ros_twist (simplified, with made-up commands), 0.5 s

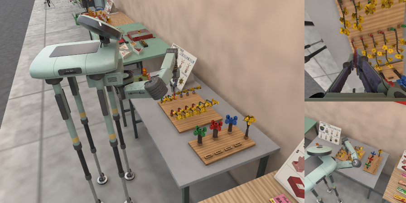R 537 39 238, -1 -10 -100, 100 0 -1, 4. Base. Camera 372 -1325 1070, 1 83 -56, 99 -7 -8

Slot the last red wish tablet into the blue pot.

twist: {linear: {x: -0.158, y: 0.238, z: -0.024}, angular: {x: 0.05, y: 0.03, z: 0.75}}
gripper: {position: 0.000}
cmd_vel: {linear: {x: 0.000, y: 0.000}, angular: {z: 0.000}}
